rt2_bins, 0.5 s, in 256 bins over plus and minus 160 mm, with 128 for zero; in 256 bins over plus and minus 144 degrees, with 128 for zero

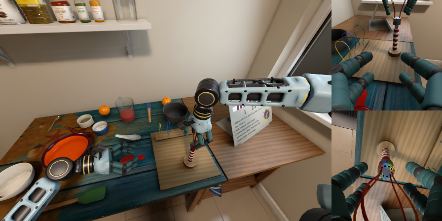R 415 -208 971, 1 0 -100, 97 23 1, 54, tips 19 -35 131, 19 35 131, -19 35 131, -19 -35 131. L 415 48 937, 15 -96 -26, -99 -15 0, 40, tips 18 28 131, 19 -28 131, -19 -28 131, -19 28 131. Base. Camera 136 -19 1388, 74 -17 -65, -22 -97 0

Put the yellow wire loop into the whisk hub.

0 129 128 203 128 128 129 132 128 128 128 128 128 128 128 128 128 128 128 128 128 128 128 128 128 128 163 128 128 128 128 128 128 128 128 128 128 128 128 128 128 128
